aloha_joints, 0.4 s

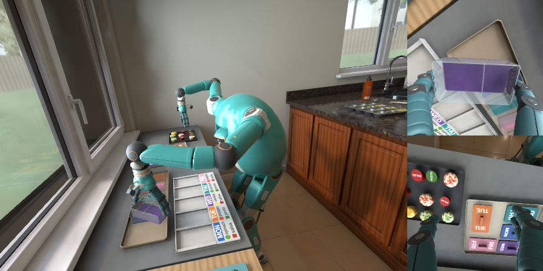R joints 102 143 -82 132 110 -83 -78, 248 -478 185, 0 0 -100, 0 100 0, 126, tips 0 -75 146, 12 74 147, -12 74 147. L joints 90 61 -51 73 -98 99 -16, 605 310 107, 0 0 -100, 71 -71 0, 126, tips 0 76 145, 12 -76 146, -12 -75 146. Torso joints 410. Base. Camera 582 982 604, -29 -89 -34, -93 34 -9
[1.565, 1.069, -0.894, 1.268, -1.718, 1.720, -0.272, 1.00, 0.000, 0.076, 0.145, 0.012, -0.076, 0.146, -0.012, -0.075, 0.146, 1.788, 2.488, -1.423, 2.298, 1.922, -1.449, -1.364, 1.00, 0.000, -0.075, 0.146, 0.012, 0.074, 0.147, -0.012, 0.074, 0.147, 0.410, 0.000, 0.000, 0.000]

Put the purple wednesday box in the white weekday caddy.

[1.520, 1.140, -0.886, 1.457, -1.671, 1.713, -0.655, 0.95, 0.000, 0.067, 0.148, 0.012, -0.067, 0.149, -0.012, -0.067, 0.149, 1.788, 2.488, -1.423, 2.298, 1.921, -1.449, -1.364, 1.00, 0.000, -0.075, 0.146, 0.012, 0.074, 0.147, -0.012, 0.074, 0.147, 0.410, 0.000, 0.000, 0.000]
